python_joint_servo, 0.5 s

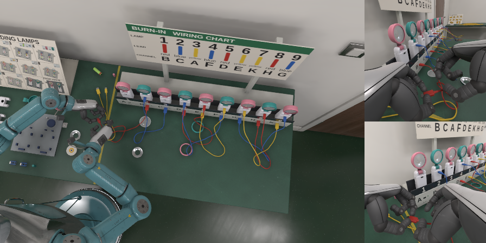R joints 44 31 -48 126 2 -90 115, 545 -119 125, 50 50 -71, 70 -71 0, 9, tips 17 30 107, 18 64 108, 6 43 74. L joints 70 3 -51 59 79 -63 6, 564 -99 104, -41 -45 -80, -74 67 0, 1, tips 18 -35 106, 18 -58 108, 6 -45 66. Torso joints 256. Base. Camera 349 -532 1357, 24 6 -97, 26 -97 1
right.servo_j([0.761, 0.536, -0.841, 2.194, 0.027, -1.576, 2.008])
right.gripper.move(0.009)
right.move_thumb(0.017, 0.030, 0.107)
right.move_index(0.018, 0.064, 0.108)
right.move_middle(0.006, 0.043, 0.074)
left.servo_j([1.216, 0.052, -0.898, 1.034, 1.373, -1.093, 0.109])
left.gripper.move(0.001)
left.move_thumb(0.018, -0.035, 0.106)
left.move_index(0.018, -0.058, 0.108)
left.move_middle(0.006, -0.045, 0.066)
torso.move(0.256)
base.move(0.000, 0.000, 0.000)

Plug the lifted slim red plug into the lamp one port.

right.servo_j([0.758, 0.512, -0.850, 2.143, 0.017, -1.544, 2.011])
right.move_thumb(0.017, 0.029, 0.107)
right.move_middle(0.006, 0.044, 0.074)
left.gripper.move(0.000)
left.move_thumb(0.018, -0.038, 0.105)
left.move_index(0.018, -0.055, 0.106)
